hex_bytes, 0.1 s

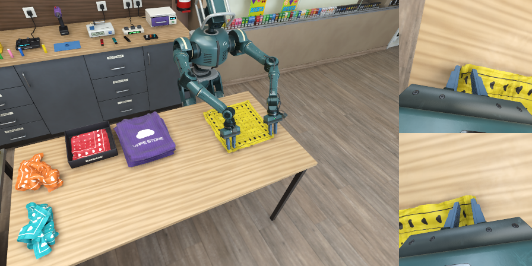R 250 1068 936, 17 91 -38, -90 -2 -43, 26. L 528 1068 1068, 17 91 -38, -91 0 -42, 26. Base. Camera 1102, 4 72 70, 100 -6 0

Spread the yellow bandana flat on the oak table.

82C80D7878077DB7D8C3F8297FB78B8097E082DC3A800800800
